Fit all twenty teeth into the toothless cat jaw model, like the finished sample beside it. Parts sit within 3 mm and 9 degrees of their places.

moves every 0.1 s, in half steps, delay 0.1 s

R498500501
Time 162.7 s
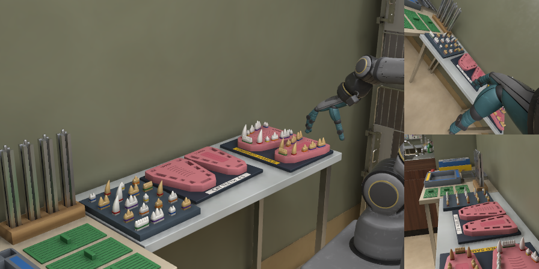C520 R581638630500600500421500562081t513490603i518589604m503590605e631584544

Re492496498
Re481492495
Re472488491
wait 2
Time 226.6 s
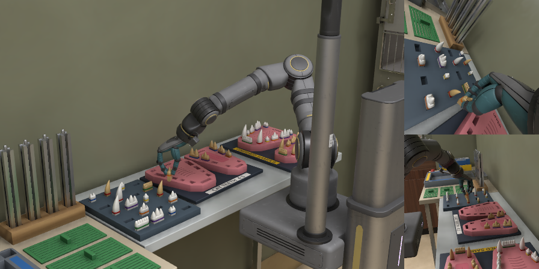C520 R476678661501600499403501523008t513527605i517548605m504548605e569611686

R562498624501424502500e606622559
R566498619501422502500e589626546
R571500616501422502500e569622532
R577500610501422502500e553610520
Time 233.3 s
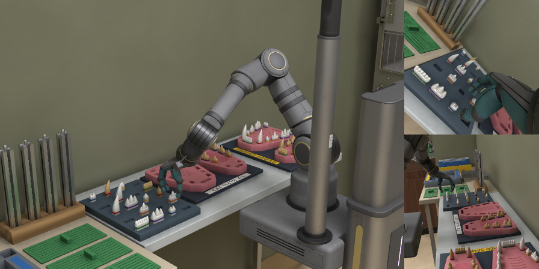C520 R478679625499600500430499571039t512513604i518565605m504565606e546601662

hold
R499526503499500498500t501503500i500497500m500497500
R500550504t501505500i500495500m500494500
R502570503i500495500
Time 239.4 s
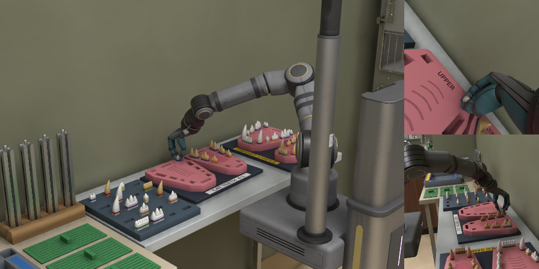C520 R480689713505600501425503566008t513526604i517548605m503546606e574619692

R500498500t500501500i500501500m500500501
Rt500499500m500501500
R500496500t500498500i500502500m500502500
R500496500t500498500i500502500m500503500
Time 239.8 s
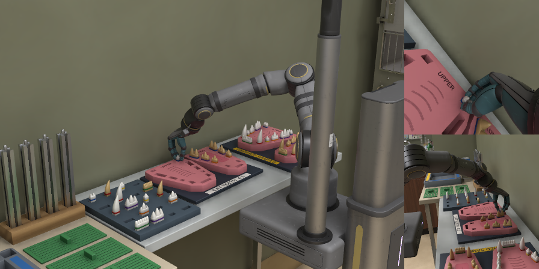C520 R480689713505600501425503566011t513525605i517549605m503547606e574618692

R499492498t500497500i500503500m500503500
R492486491t500492500i500509500m500512499
R481474479498502501500t500488500i500514500m500515499
R461456456499502503500t500491500m500514499e471488489
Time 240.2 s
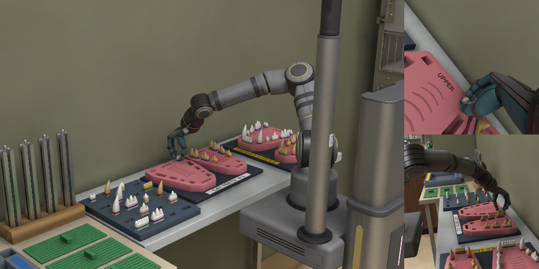C520 R480688712505600501425503566022t513520605i517554605m503554606e574618692

R440440433499504503500t500496500e453484483
R418446409i500503500e427486477
R402462390499504503500e405492472
R392480380499504503500e390502466
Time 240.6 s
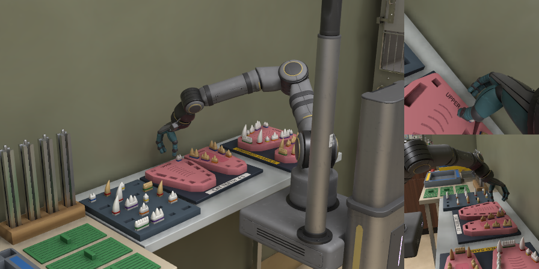C520 R470680702504600501426503567039t513513605i517564605m503565605e568616690

R389490375499504503500e382512460
R388496373500504504500e380520452
R388498373500504504500e379526443
R388500373500504504500e380534433
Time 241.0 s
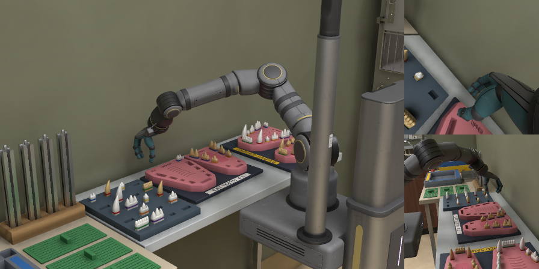C520 R453679684503600500427502568039t513514605i517565605m503565605e551617685

R388500373e382540420
R389500372499504503500e383546406
R390500374499504503500e391552392
R397500382500504504500e403556383
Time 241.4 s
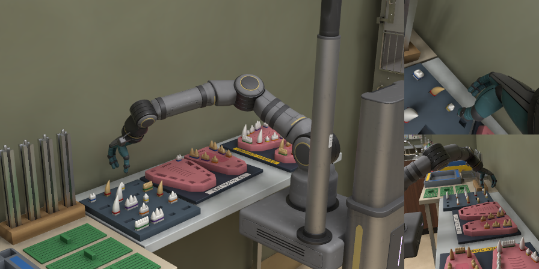C520 R436679665502600500429501570039t513514605i517565605m503565605e533623674

R409500393500504504500
R429500416
R452500440
R474498467
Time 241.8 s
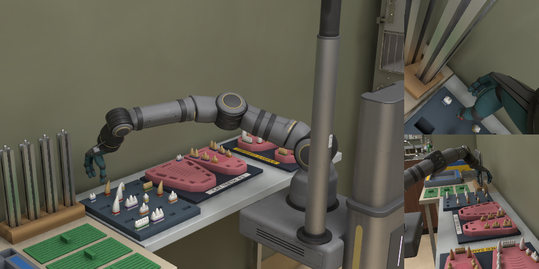C520 R422679649501600500430501572039t513514605i517565605m503565605e519631656

R487498485
hold
hold
hold
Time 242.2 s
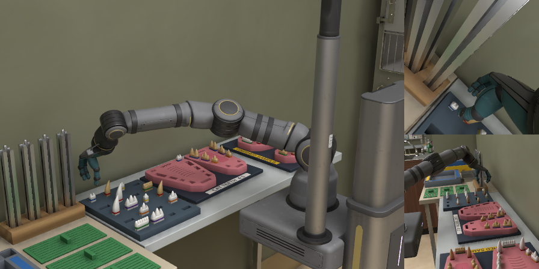C520 R419679646500600500430500572039t513514605i517565605m503565605e516634649

hold
R502524503t500504500i500498500m500497500
R502548503t500506500i500495500m500495500
R502568503t500506500
R502570503t500505500i500496500m500495500
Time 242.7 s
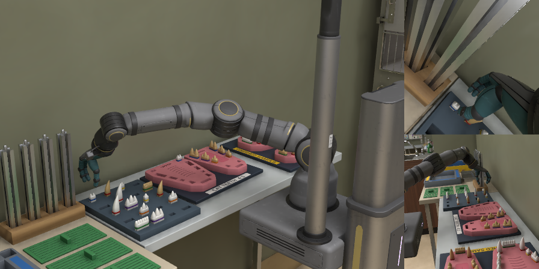C520 R419681646500600500430500572034t513516605i517563605m503563605e516635650

R501554502t500505500i500496500m500495500
R501536502t500505500i500496500m500495500
Rt500505500i500496500m500495500
R503508501t500505500i500496500m500495500
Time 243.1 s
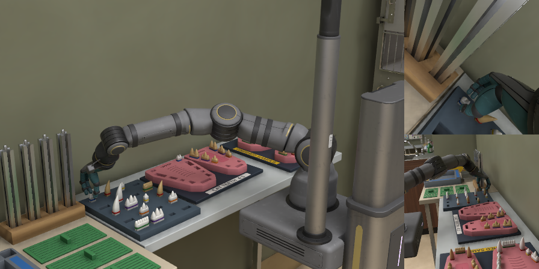C520 R419691646500600500430500572023t513522605i517558605m503557605e515638651

Rt500505500i500496500m500495500
Rt499505500i500495500m500495500
Rt499505500i500495500m500495500
Rt500506500i500495500m500495500
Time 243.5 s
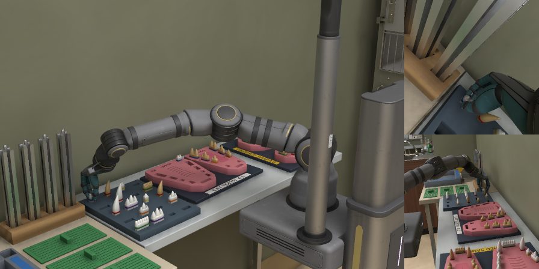C520 R419692646500600500430500572012t513528605i517553605m503551605e515638651

Rt500502499i500499500m500499500
Rt500507498i500498499m501499499
Rt501509496i500496498m501498498
R502498503
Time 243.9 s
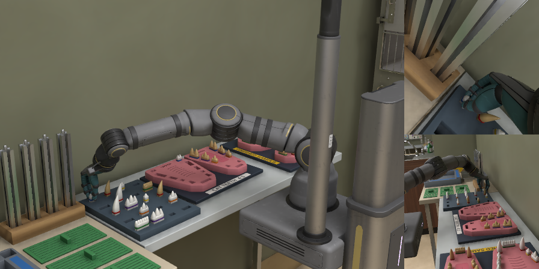C520 R419692646500600500430500572010t513529605i517551606m503550606e515638651

Rt500509497i500495498m500496498
Rt500508498i500495499
R501498502
hold
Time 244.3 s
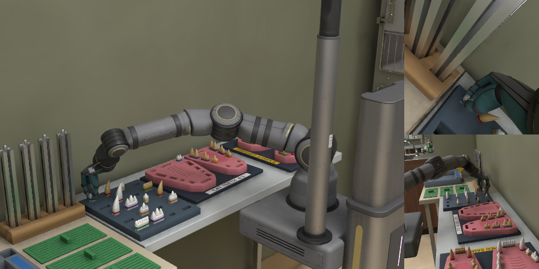C520 R419692646500600500430500572008t513530604i518551605m503550605e515638651

hold
R501486502
R505468504
R513440515e512474521
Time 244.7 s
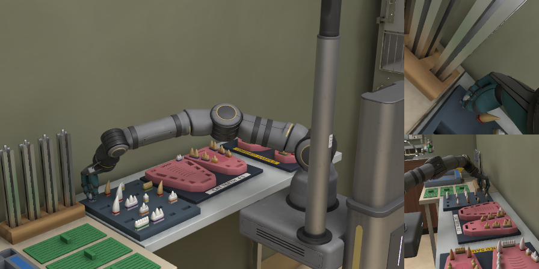C520 R419692646500600500430500572008t513529605i518551606m503550605e515638651

R530416531
R550400554500498500500
R569396576
R586412593500498500500
